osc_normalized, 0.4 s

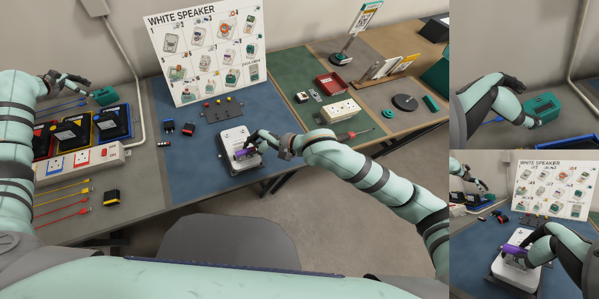R 381 -42 72, -23 63 -74, 94 35 1, 6, tips 13 26 104, 13 52 105, 5 37 53. L 604 564 78, 34 -47 -82, -81 -59 0, 62, tips 13 -2 104, 18 -77 106, 4 -77 105. Base. Head 4 54. Camera 134 6 539, 47 4 -88, 7 -100 -1

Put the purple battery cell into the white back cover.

[-0.001, -0.004, -0.014, 0.000, 0.000, 0.000, 1.00, 0.000, -0.036, 0.011, 0.000, 0.028, 0.011, 0.000, 0.000, 0.020, 0.000, 0.000, 0.000, 0.000, 0.000, 0.000, -0.55, 0.000, 0.000, 0.000, 0.000, 0.000, 0.000, 0.000, 0.000, 0.000, 0.000, 0.000, 0.000, 0.000, 0.000]
